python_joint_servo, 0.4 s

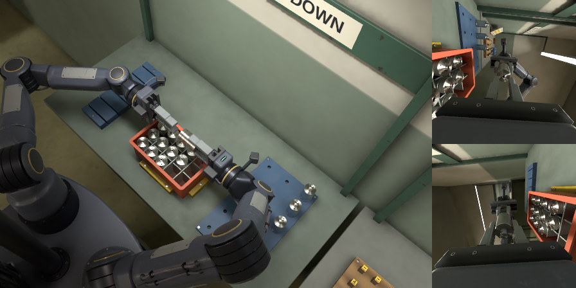R joints 25 38 15 107 62 74 -51, 437 -69 197, 0 100 0, 0 0 -100, 35. L joints 57 80 82 110 -12 38 8, 436 14 198, 0 -100 0, 0 0 100, 21. Torso joints 510. Base. Camera 79 -458 1138, 37 32 -87, 69 -72 3
right.servo_j([0.440, 0.657, 0.268, 1.873, 1.076, 1.300, -0.895])
right.gripper.move(0.035)
left.servo_j([0.987, 1.394, 1.431, 1.912, -0.206, 0.661, 0.140])
left.gripper.move(0.021)
torso.move(0.510)
base.move(0.000, 0.000, 0.000)

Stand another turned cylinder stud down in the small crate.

right.servo_j([0.441, 0.658, 0.269, 1.872, 1.076, 1.301, -0.896])
right.gripper.move(0.000)
left.servo_j([0.955, 1.399, 1.419, 1.915, -0.210, 0.626, 0.141])
